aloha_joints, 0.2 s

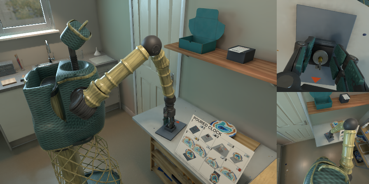R joints 129 -3 13 111 -25 -20 7, 669 -89 79, 0 0 -100, -45 89 0, 45. Torso joints 763. Base. Camera 158 -1225 1060, 21 85 -49, 97 -25 -4
[2.252, -0.050, 0.229, 1.938, -0.436, -0.347, 0.129, 0.40, 0.763, 0.000, 0.000, 0.000]

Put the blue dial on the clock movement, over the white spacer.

[2.308, -0.028, 0.249, 1.955, -0.438, -0.393, 0.130, 0.40, 0.763, 0.000, 0.000, 0.000]
